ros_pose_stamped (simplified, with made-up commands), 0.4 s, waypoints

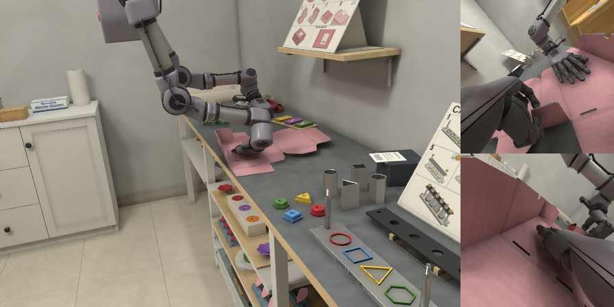R 366 -79 762, -1 25 -97, -7 97 25, 31, tips 56 104 74, 30 144 96, 5 155 100, -20 146 96, -44 120 88. L 486 104 851, 5 -23 -97, -18 95 -24, 0, tips 14 -36 108, 21 -49 110, 5 -44 65, -12 -41 57, -27 -38 53. Base. Camera 49 -1466 1318, 17 93 -33, 98 -21 -8
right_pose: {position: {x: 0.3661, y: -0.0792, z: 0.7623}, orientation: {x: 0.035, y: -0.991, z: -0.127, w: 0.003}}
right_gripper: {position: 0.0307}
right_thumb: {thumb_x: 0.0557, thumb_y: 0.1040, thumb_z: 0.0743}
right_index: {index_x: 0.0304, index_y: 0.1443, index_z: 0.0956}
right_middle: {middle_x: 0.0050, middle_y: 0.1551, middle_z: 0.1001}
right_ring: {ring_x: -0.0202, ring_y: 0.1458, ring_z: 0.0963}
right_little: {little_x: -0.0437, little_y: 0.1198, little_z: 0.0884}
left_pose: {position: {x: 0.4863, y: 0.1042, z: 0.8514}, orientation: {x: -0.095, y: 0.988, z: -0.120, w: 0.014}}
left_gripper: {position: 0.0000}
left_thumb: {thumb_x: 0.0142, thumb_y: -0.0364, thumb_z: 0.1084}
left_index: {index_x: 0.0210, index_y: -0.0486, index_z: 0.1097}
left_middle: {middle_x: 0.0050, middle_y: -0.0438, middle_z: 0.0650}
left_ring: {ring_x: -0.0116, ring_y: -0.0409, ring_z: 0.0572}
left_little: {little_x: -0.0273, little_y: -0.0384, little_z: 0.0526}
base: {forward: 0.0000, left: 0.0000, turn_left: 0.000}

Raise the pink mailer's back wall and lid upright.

right_pose: {position: {x: 0.3639, y: -0.0803, z: 0.7584}, orientation: {x: 0.035, y: -0.993, z: -0.111, w: 0.005}}
right_gripper: {position: 0.0151}
right_thumb: {thumb_x: 0.0559, thumb_y: 0.1043, thumb_z: 0.0745}
right_index: {index_x: 0.0304, index_y: 0.1423, index_z: 0.0976}
right_middle: {middle_x: 0.0050, middle_y: 0.1498, middle_z: 0.1045}
right_ring: {ring_x: -0.0201, ring_y: 0.1443, ring_z: 0.0976}
right_little: {little_x: -0.0444, little_y: 0.1224, little_z: 0.0849}
left_pose: {position: {x: 0.4530, y: 0.1042, z: 0.8644}, orientation: {x: -0.059, y: 0.983, z: -0.142, w: 0.102}}
left_gripper: {position: 0.0006}
left_thumb: {thumb_x: 0.0177, thumb_y: -0.0514, thumb_z: 0.1004}
left_index: {index_x: 0.0200, index_y: -0.0351, index_z: 0.0993}
left_middle: {middle_x: 0.0050, middle_y: -0.0448, middle_z: 0.0630}
left_ring: {ring_x: -0.0116, ring_y: -0.0432, ring_z: 0.0557}
left_little: {little_x: -0.0274, little_y: -0.0397, little_z: 0.0506}
base: {forward: 0.0000, left: -0.0001, turn_left: 0.000}
